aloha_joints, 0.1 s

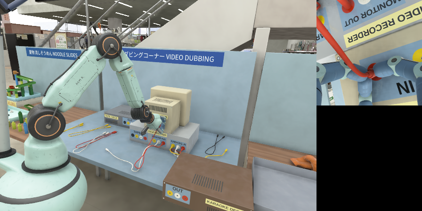R joints 29 31 123 -31 -38 -25, 537 -229 163, 81 -12 -58, 53 58 62, 7, tips 0 -11 129, 14 7 133, -8 -2 130. Torso joints 295. Base. Camera -439 -662 622, 86 41 -29, 44 -90 4
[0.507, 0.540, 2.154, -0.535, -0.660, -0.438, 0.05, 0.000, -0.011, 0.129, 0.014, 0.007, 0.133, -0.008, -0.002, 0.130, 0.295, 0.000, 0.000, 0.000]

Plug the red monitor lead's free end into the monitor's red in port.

[0.493, 0.548, 2.131, -0.516, -0.656, -0.433, 0.00, 0.000, -0.001, 0.124, -0.005, -0.003, 0.120, 0.005, -0.004, 0.120, 0.295, 0.000, 0.000, 0.000]
